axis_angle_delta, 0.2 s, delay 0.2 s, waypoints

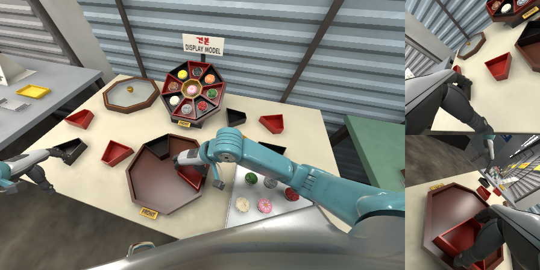R 343 -22 51, 1 0 -100, 50 87 0, 87, tips 15 -3 125, 21 99 126, 4 99 125. L 407 391 101, 0 0 -100, -100 5 0, 96, tips 15 12 123, 21 -106 124, 4 -106 125. Base. Head -13 53. Camera 131 -17 534, 59 -13 -79, -22 -98 0

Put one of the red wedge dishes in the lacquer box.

right position: -0.1 -0.1 -1.0; rotation: 0.42 0.86 0.30 0.9; gripper: 8.4; thumb: 0.0 -0.1 0.0; index: 0.0 0.1 0.0; middle: 0.0 0.1 0.0
base: 0.0 0.0 0.0
